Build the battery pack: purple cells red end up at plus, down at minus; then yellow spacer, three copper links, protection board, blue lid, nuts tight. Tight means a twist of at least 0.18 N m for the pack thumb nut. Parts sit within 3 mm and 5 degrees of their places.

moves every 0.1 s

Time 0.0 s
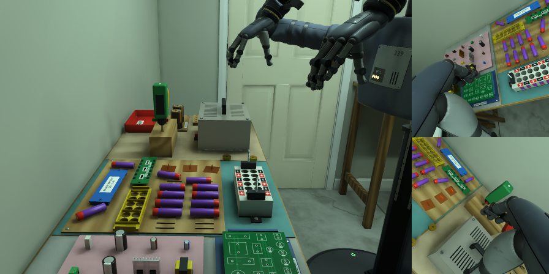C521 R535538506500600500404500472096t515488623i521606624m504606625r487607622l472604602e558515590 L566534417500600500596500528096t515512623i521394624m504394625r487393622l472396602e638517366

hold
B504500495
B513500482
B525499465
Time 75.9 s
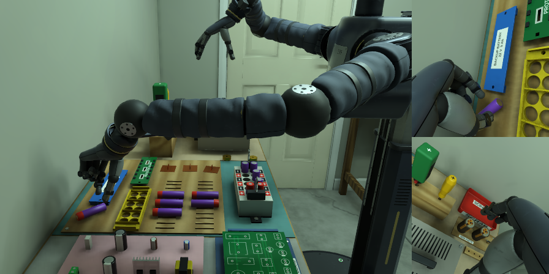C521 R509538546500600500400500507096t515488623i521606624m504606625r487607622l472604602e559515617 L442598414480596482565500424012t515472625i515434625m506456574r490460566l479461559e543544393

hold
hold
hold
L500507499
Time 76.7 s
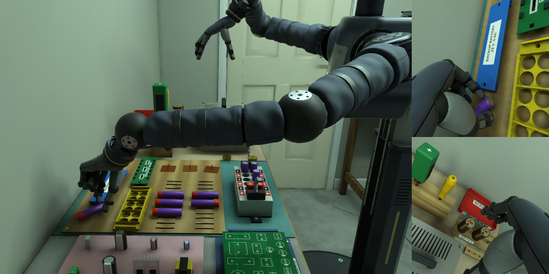C521 R509538546500600500400500507096t515488623i521606624m504606625r487607622l472604602e559515617 L442605414480596482565500424012t515472625i515434625m506456574r490460566l479461559e543547395

L500506500
hold
hold
Lt500495500i500503500
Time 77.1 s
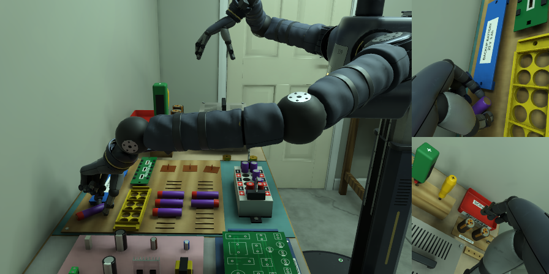C521 R509538546500600500400500507096t515488623i521606624m504606625r487607622l472604602e559515617 L442606414479596482565500424012t515472625i515434625m506456574r490460566l479461559e543547395

Li500504500
Lt500494500
Lt500494499i500504500
Lt501498499i500501500
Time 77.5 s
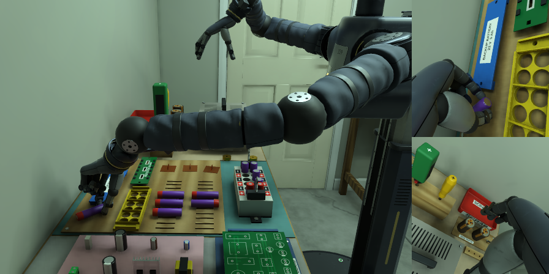C521 R509538546500600500400500507096t515488623i521606624m504606625r487607622l472604602e559515617 L442606414480596482565500424006t514467625i515437626m506456574r490460566l479461559e543547395

L500501500t501495499i501504499
Lt501491497i501508497m500500497r500500497l501500498
hold
L500500500i501508498m500500497r500500497l501499497
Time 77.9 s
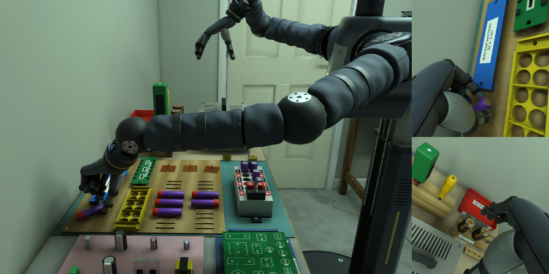C521 R509538546500600500400500507096t515488623i521606624m504606625r487607622l472604602e559515617 L442606414479596482565500424005t515467624i515438625m506456571r490460563l479461558e543547395

L500498500t501494499i501505499m500500497r500500497l501500497
L500496500t501496499i501503499m500500497
L500496500i500504499m500500497r500499498l500499498
Lt500496499i500504499
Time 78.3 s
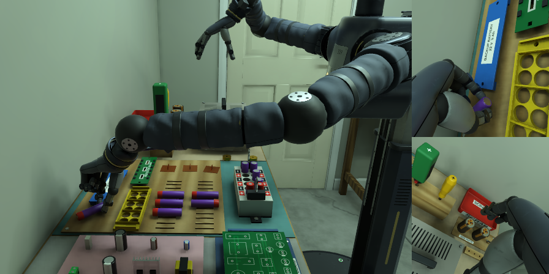C521 R509538546500600500400500507096t515488623i521606624m504606625r487607622l472604602e559515617 L442605414479596482565500424005t515467624i515437625m507456568r490460561l479460555e543547395

hold
hold
hold
L500498500499499501500
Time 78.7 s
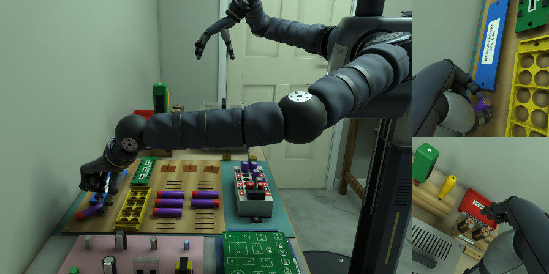C521 R509538546500600500400500507096t515488623i521606624m504606625r487607622l472604602e559515617 L442605414479596482566500424005t515467624i515437625m507456567r490459560l479460554e543547395

L501493500496499505500
L501488501493500508500m500500501l500500501
L502486501492500510500t500497499i500503499
L502486502492500510500r500500501
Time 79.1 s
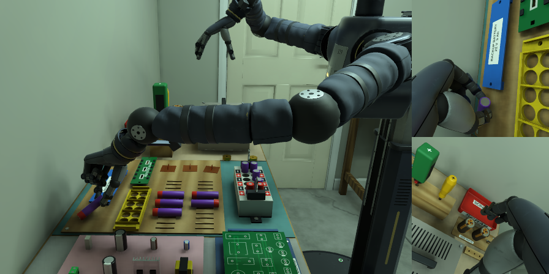C521 R509538546500600500400500507096t515488623i521606624m504606625r487607622l472604602e559515617 L442600414468591472566500425006t515467624i515437625m507456568r490459560l478460555e546545390

L502487502491500510500m500501501
L502487502492500509500r500500501l501501501
L502492501495500506500t500497500m500500501r500500501
Li500502500m500500501
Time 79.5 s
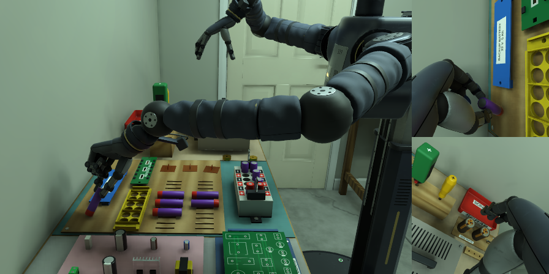C521 R509538546500600500400500507096t515488623i521606624m504606625r487607622l472604602e559515617 L442595414459584464566500425006t515467625i515437625m507456569r490459562l479461556e550543385

L500500500r500500501l500500501
hold
L500498500t500496499i501505499
L502491501500500499500r500500499l500500499
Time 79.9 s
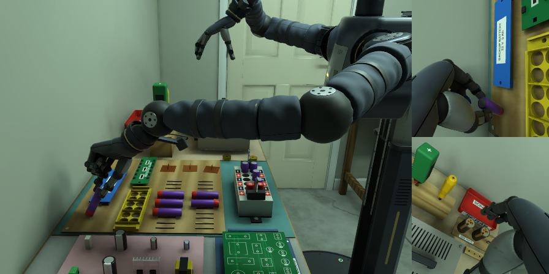C521 R509538546500600500400500507096t515488623i521606624m504606625r487607622l472604602e559515617 L442595414459584464566500425005t515467625i515437626m507457570r490459563l479460557e550543385

L506483501501499497500t500495499i501506499m500500499
L521476503503496494500e508485489
L537473506504494491500r500499499e516481482
L547477506504493489500
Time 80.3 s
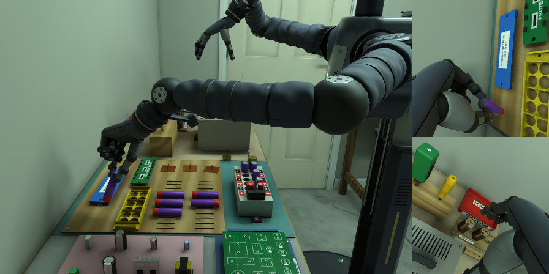C521 R509538546500600500400500507096t515488623i521606624m504606625r487607622l472604602e559515617 L453585416470589465570496429005t515467625i516438626m507457569r490459561l478460556e554537381

L551483507505492488500
L552487507506492488500
L552489507506493489500t501494498i501506498m500499499r500500499l501499499
L552491507506493489500i501507498m500499498
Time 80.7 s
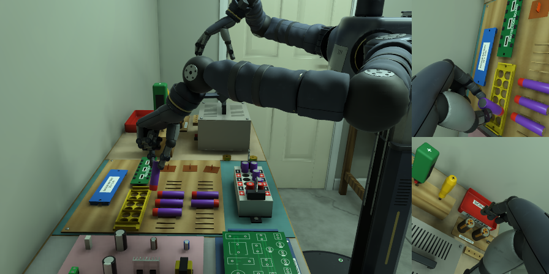C521 R509538546500600500400500507096t515488623i521606624m504606625r487607622l472604602e559515617 L476580419488595470577490437005t515467625i516438626m507456568r490459561l479460555e564533373

L553491508506493489500t501493498i501508498r500500498l500499498
L553493508506492488500m500500498
L553494507506492488500i501507498
L553496507507493489500r499499499
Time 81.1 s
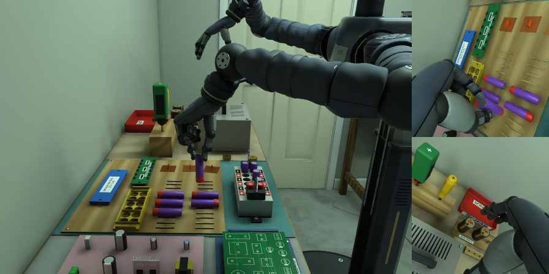C521 R509538546500600500400500507096t515488623i521606624m504606625r487607622l472604602e559515617 L499577423506598479581483444005t515467625i516438626m507456566r490459559l478459553e574531368

L553497507507493490500
L548498506507493490500
L542499505506494491500
L530500504504496494500
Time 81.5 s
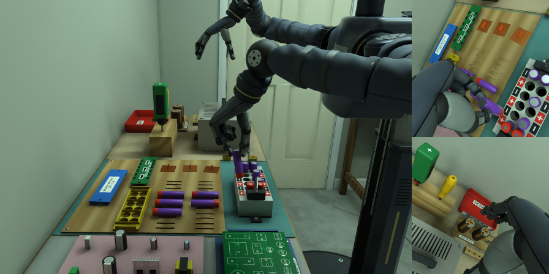C521 R509538546500600500400500507096t515488623i521606624m504606625r487607622l472604602e559515617 L518576425518598488584478450005t515467625i516438626m507456566r490458558l478459553e587529364

L518500503502498496500
L508500502i500506498
L502500500501500499500t500495499i500505499r500500501
Lm500500501l501500501
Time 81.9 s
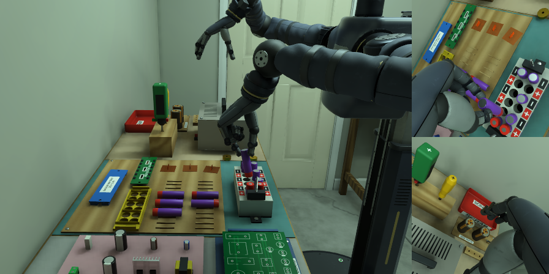C521 R509538546500600500400500507096t515488623i521606624m504606625r487607622l472604602e559515617 L523577426522597490584476451005t515467625i515438625m507456566r490458559l478459553e590528363

Lr500501501
L500500500m500500502r500501501
L500503500499500501500
L501506500499500502500
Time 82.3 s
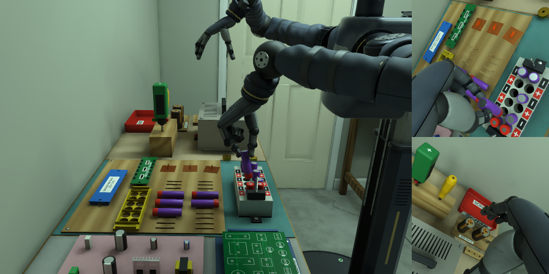C521 R509538546500600500400500507096t515488623i521606624m504606625r487607622l472604602e559515617 L523577426521597490584477451005t514467625i515438626m507456568r490459560l479459554e590528363

L502509499
L503511498500500501500
L503512498
L502511498
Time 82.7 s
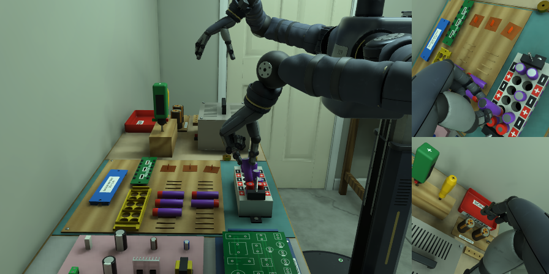C521 R509538546500600500400500507096t515488623i521606624m504606625r487607622l472604602e559515617 L523582425520598490584478451005t514467625i515438626m507456568r490459560l479459554e592528363

L500508499
L499505500
L498503502
L498501502501499501500
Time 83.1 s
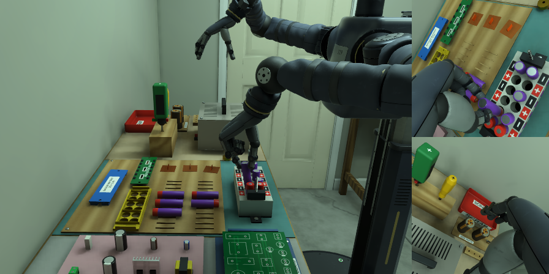C521 R509538546500600500400500507096t515488623i521606624m504606625r487607622l472604602e559515617 L523584426519598490584478451005t514467625i515438626m507456568r490459560l479459554e592529363

L500501501503499502500
L502501499504500503500
L504501497505500505500
L505502495506500507500
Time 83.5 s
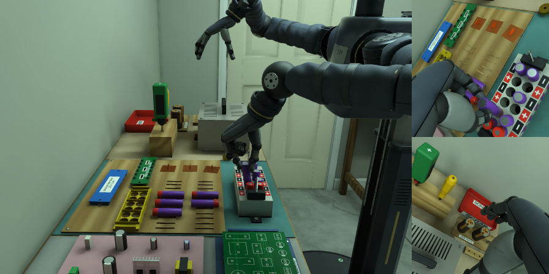C521 R509538546500600500400500507096t515488623i521606624m504606625r487607622l472604602e559515617 L523585425515599495585485450005t514467625i515438626m507456568r490459560l479459554e596527362

L506503494508500508500
L506504494509500508500
L504503496506500505500
hold
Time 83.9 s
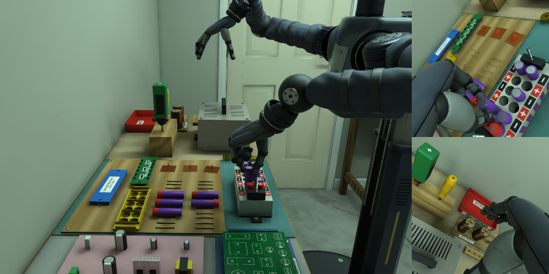C521 R509538545500600500400500507096t515488623i521606624m504606625r487607622l472604602e559515617 L525586423505600506586499449005t514467625i515438626m507456568r490459560l479459554e607524361

hold
hold
L501506499501500501500
L502512498502500502500t501496499i501504499e504504499
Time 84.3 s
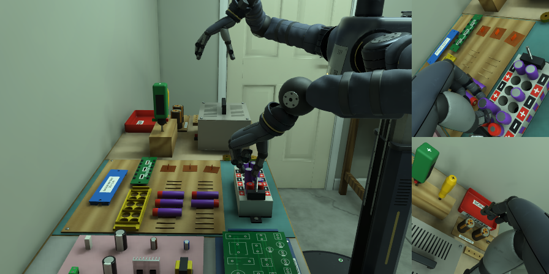C521 R509538546500600500400500507096t515488623i521606624m504606625r487607622l472604602e559515617 L525587423504600507586500449005t514467625i515438626m507456568r490459560l479459554e607524361

L502510498t500499500i500501500e504503500
Lt500501500i500499500
Lt500502500i500498500
Lt500503500i500497500
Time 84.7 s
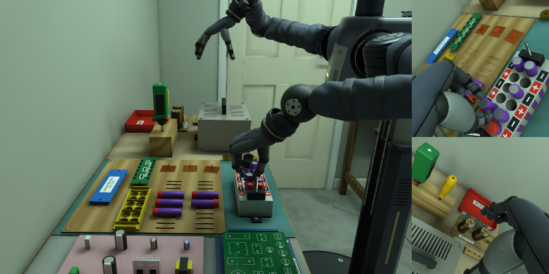C521 R509538546500600500400500507096t515488623i521606624m504606625r487607622l472604602e559515617 L526590423503600508586501449008t514469625i515436626m507456568r490459560l479459554e608524361

Lt500504500i499496500
Lt500504500i499497500m500500502r500500502l500500502
Li500499499r500502503
Lr500502503
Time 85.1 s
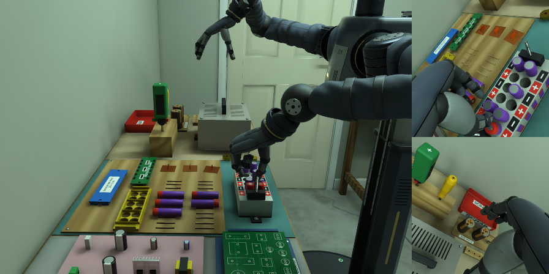C521 R509538546500600500400500507096t515488623i521606624m504606625r487607622l472604602e559515617 L526590423503600508586501449013t514473625i515433625m507456570r490460562l478459556e608524361

Lm499500502r500501503l500500502
Lt501500499m499500502
hold
L500498500m500500502r500499502l500501501
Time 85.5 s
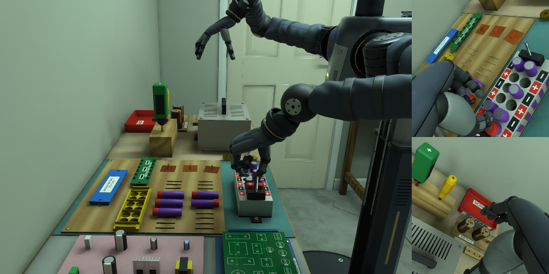C521 R509538546500600500400500507096t515488623i521606624m504606625r487607622l472604602e559515617 L526590423503600508586501449013t515473624i515433625m506456572r490460565l478459558e608524361

L499494500500501500500m500500502
L497490501499503501500
L489491503496508502500m500500502l501500501
L481494504494513504500l501500501
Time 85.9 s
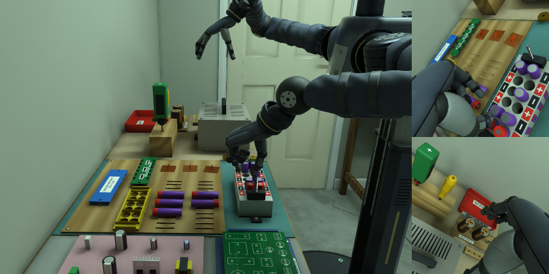C521 R509538546500600500400500507096t515488623i521606624m504606625r487607622l472604602e559515617 L522586424501600504582501442013t515473624i515433625m506456574r490460566l478460559e606525361

L476498505494516505500
L475501505494517505500l500501501
L476503505494517506500
L477504504494517506500
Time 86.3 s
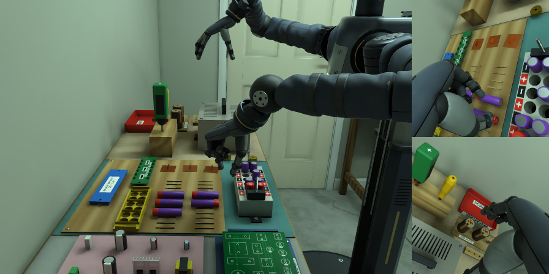C521 R509538546500600500400500507096t515488623i521606624m504606625r487607622l472604602e559515617 L512587425493600496564501423013t515473624i515433625m506456574r490460566l478461560e594528362

L477504504495517507500
L477505504495516507500
L477506504495516507500
L477506504496517507500
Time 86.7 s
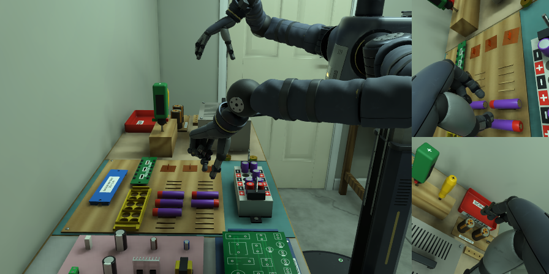C521 R509538546500600500400500507096t515488623i521606624m504606625r487607622l472604602e559515617 L501589427482598491543500410013t515473624i515433625m506456574r490460566l478461560e584531364

L478507504497517508500
L478508503497517508500
L479510503497517508500
L480512503498516508500
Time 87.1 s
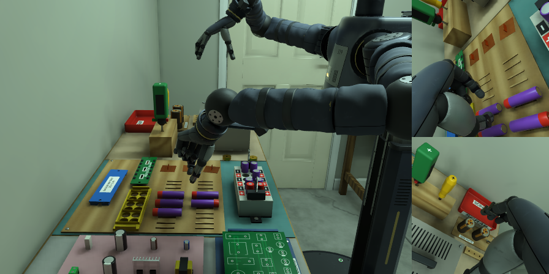C521 R509538546500600500400500507096t515488623i521606624m504606625r487607622l472604602e559515617 L491593429469595494519500402013t515473624i515433625m506456574r490460566l478461560e576535367

L483513502499515508500
L488513501499513507500t500501500i500499500
L493511500500509505500t500496499i500503499m500500499r500500499l501500499
L498508500500505503500t500499500i500501500m500501500r500501500l501500500
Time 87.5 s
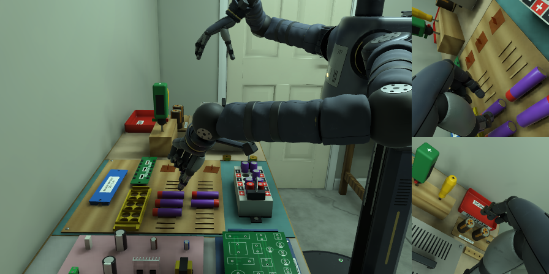C521 R509538546500600500400500507096t515488623i521606624m504606625r487607622l472604602e559515617 L486598429460592499503501400011t515472624i515434625m506456574r490460566l479461560e571538370

L500503500500503502500t500497500i500503500m500500499r500500499l500500499
Lt500496499i500504499m500500497r500500497l500500498
Lt500495499i500505499m500500497l501500497
Lt500502501i500499501m500500501r500500501l500500501
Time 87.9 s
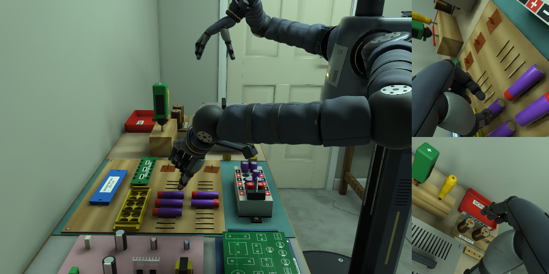C521 R509538546500600500400500507096t515488623i521606624m504606625r487607622l472604602e559515617 L486599429459591500501500400005t515467623i516438624m506457571r490460563l479461557e572539370

L500501500l500500502
L500507500500501500500l500500502
L500514500500502500500e496501502
L499515500
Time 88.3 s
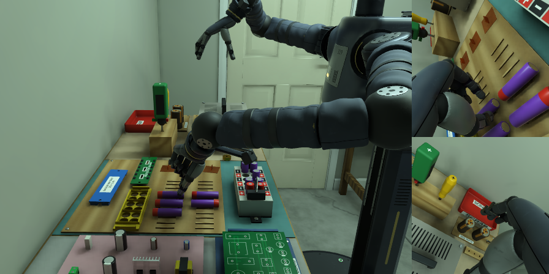C521 R509538546500600500400500507096t515488623i521606624m504606625r487607622l472604602e559515617 L486603429459591501499500400011t515472625i516435626m506457574r490460566l479461560e571539370

L499512500
L501510500
L501506500
hold
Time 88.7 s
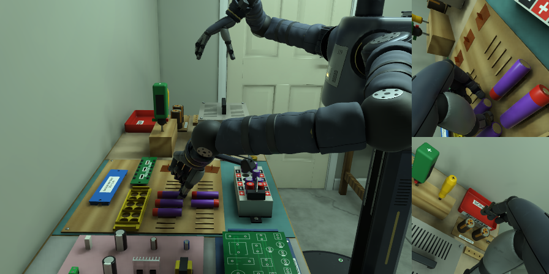C521 R509538546500600500400500507096t515488623i521606624m504606625r487607622l472604602e559515617 L486606429459591501499500400011t515472625i516435626m506457574r490460566l479461560e570540371

Li499499500
Lt500494500i500505500
Li500506500
Lt500494500i500507500
Lt500499500i501507500
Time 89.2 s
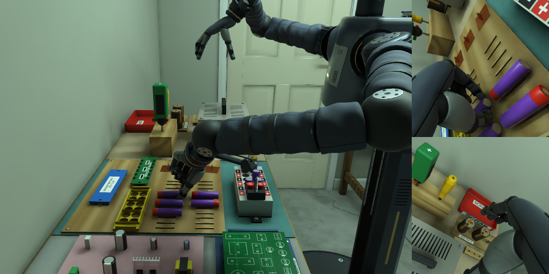C521 R509538546500600500400500507096t515488623i521606624m504606625r487607622l472604602e559515617 L486606429459591501499500400006t515469625i515438626m506456574r490460566l479461560e570540371

Lt501494498i501506498
Lt501490497i502509497m500500497r500500497l500499498
Lt501488496i501509496l501500497
L500498500t501492498i501507498m500500497r500500497
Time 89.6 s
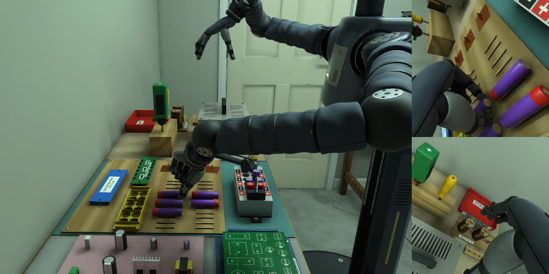C521 R509538546500600500400500507096t515488623i521606624m504606625r487607622l472604602e559515617 L486606429459591501499500400005t515468625i516439626m506456572r490460564l479461558e570540371

L500496500t501494498i501506498m500500497r500500497l501499498
Lt501495499i501505498m500500497r500500497l500499498
Lm500500497r500499498
Lt500494499
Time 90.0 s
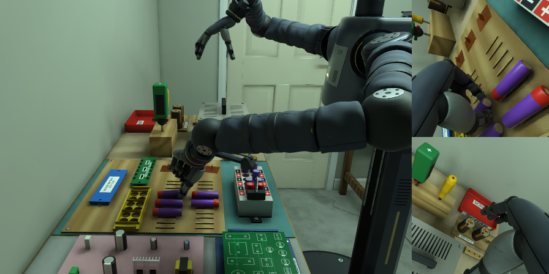C521 R509538546500600500400500507096t515488623i521606624m504606625r487607622l472604602e559515617 L486605429459591501499500400006t515468625i516439625m507456568r490460561l479460555e570540371

hold
L500499500
L500498500
L500496500
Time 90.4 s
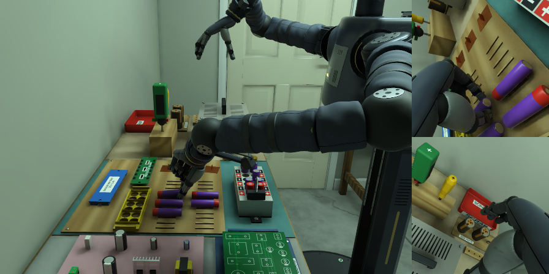C521 R509538546500600500400500507096t515488623i521606624m504606625r487607622l472604602e559515617 L486605429459591501499500400006t515468625i516439625m507456568r490459561l479460555e570540371

L501489500500499504500
L502483500500499508500t500495499m500500501
L502480500500499510500i500505499
L502481501500499510500t500496499r500500501l500500501
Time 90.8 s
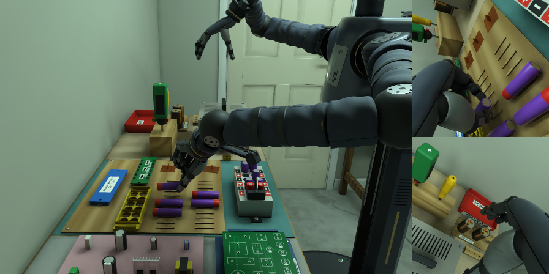C521 R509538546500600500400500507096t515488623i521606624m504606625r487607622l472604602e559515617 L486599429451587500500500400006t515468625i516439625m507456568r490459561l479460555e574538368

L501488501500499507500i500504500m500500501
Li501504499
Lm500500501r500500501
L500500500m500500501
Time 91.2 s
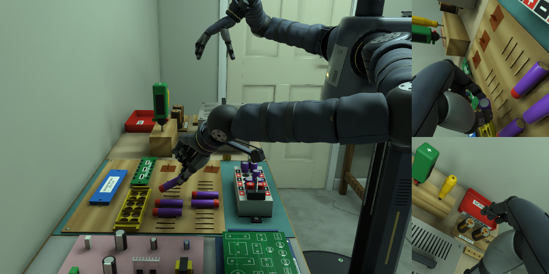C521 R509538546500600500400500507096t515488623i521606624m504606625r487607622l472604602e559515617 L486595429445584500501500400006t515468625i516439626m507456569r490459562l478460556e577537367

L500500500500500501500l501500501
L501500500500500506500m500500501
L502501500500500512500
L503502500500500514500
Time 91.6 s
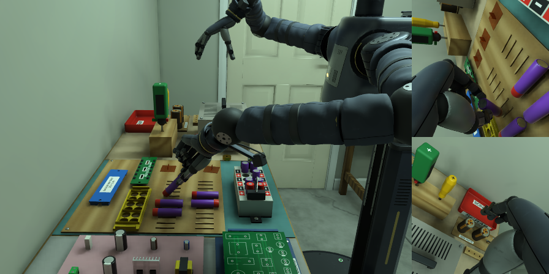C521 R509538546500600500400500507096t515488623i521606624m504606625r487607622l472604602e559515617 L486595429438579500501500400006t515468625i516439626m507456570r490459562l479460557e579537366

L503501499499500514500
L502501500499500509500
L501500500500500503500
hold
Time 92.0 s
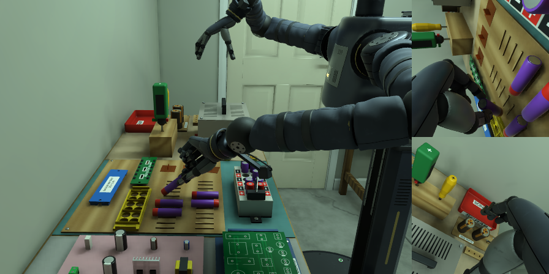C521 R509538546500600500400500507096t515488623i521606624m504606625r487607622l472604602e559515617 L487596429428570499501500400006t515468625i516439626m507456570r490459562l479460557e583536365

hold
L500493500500499498500t501494499i500505499r500500501
L502485501499499496500t501494498m500500499r500500499l500500499
L508477504498497490500
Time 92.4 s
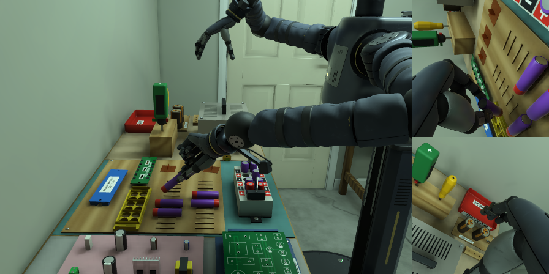C521 R509538545500600500400500507096t515488623i521606624m504606625r487607622l472604602e559515617 L487593429430572498502499400005t515468625i515438626m507456570r490459563l479460557e583535365

L516473506497494485500i501506498m500500498
L522475507497492483500r500500499l500500499
L526479507497492482500
L529483507498493481500
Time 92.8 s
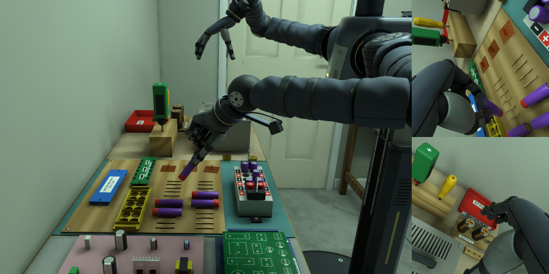C521 R509538546500600500400500507096t515488623i521606624m504606625r487607622l472604602e559515617 L496583432450586489511493401006t515468624i516439626m507456569r490459561l479460555e583532365

L530487508498493481500
L530489509499493482500
L531491510499493482500r500499499
L531493509499493481500
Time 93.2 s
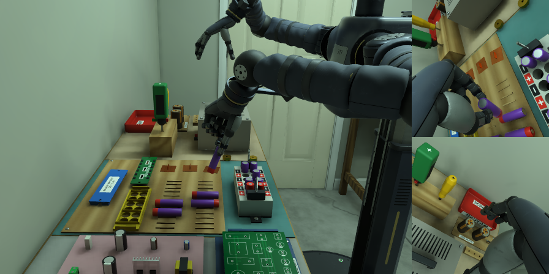C521 R509538546500600500400500507096t515488623i521606624m504606625r487607622l472604602e559515617 L510578435476596483519487403005t515468624i516439626m507456568r490459561l479460555e581531365

L530494508500493482500e494496502
L528496507500493483500e496495501
L525498506500494485500
L517499505500496490500
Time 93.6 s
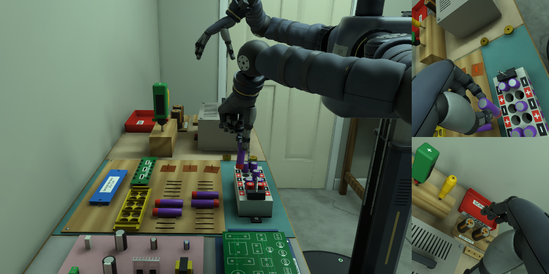C521 R509538546500600500400500507096t515488623i521606624m504606625r487607622l472604602e559515617 L524577438502598482525482405005t515468624i516439626m507456568r490458560l479460555e579529366

L510500503500498494500
L505500502
hold
hold
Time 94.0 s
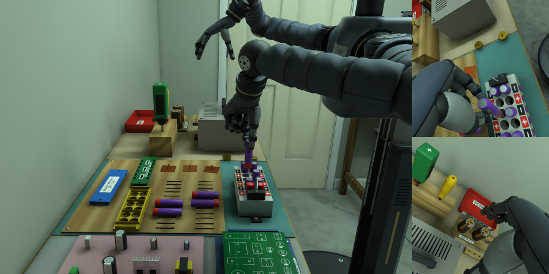C521 R509538546500600500400500507096t515488623i521606624m504606625r487607622l472604602e559515617 L527577439508598482525480405005t515468624i516439626m507456568r490458560l479460555e579529366

hold
L499503499502500500500
L499507498503500501500
L500510497
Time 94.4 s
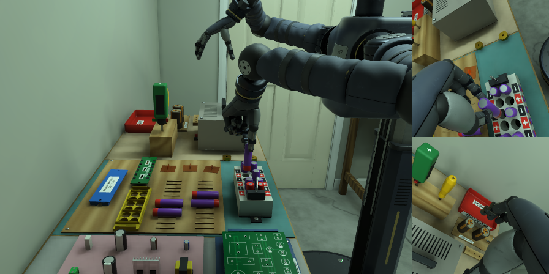C521 R509538546500600500400500507096t515488623i521606624m504606625r487607622l472604602e559515617 L526579439507598484526483405005t515468624i516439626m507456568r490458560l479460555e580530366

L500511497
L499512497
L499512497
L500508499
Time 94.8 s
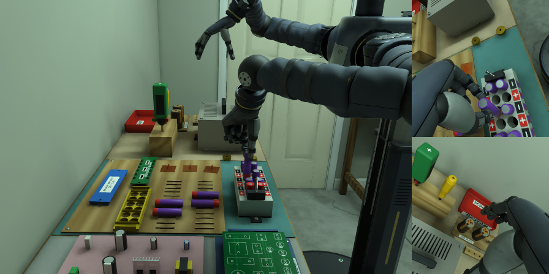C521 R509538546500600500400500507096t515488623i521606624m504606625r487607622l472604602e559515617 L526584437507598484526483405005t515468624i516439626m507456568r490458560l479460555e581530365

L500504502
L501502503
L501501502501500499500
L500501501503500499500
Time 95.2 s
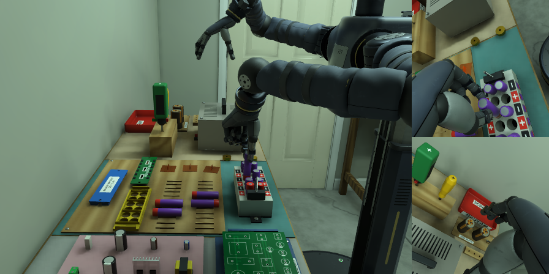C521 R509538546500600500400500507096t515488623i521606624m504606625r487607622l472604602e559515617 L526585438508599485525484405005t515468624i516439626m507456568r490458560l479460555e581531365

L500502499505500499500
L499502496507500498500
L498501494509500497500
L498503492511500496500
